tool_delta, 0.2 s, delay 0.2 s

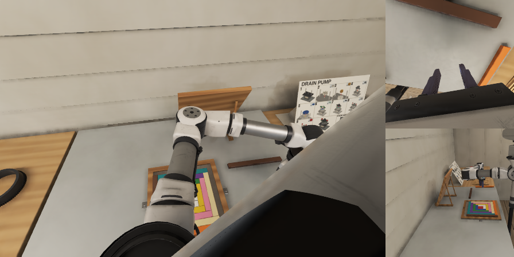R 356 579 275, 1 100 -8, 82 4 57, 46. Base. Camera 657, 0 73 68, 100 0 0

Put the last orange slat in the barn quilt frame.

R431577515498505532500 B500500500
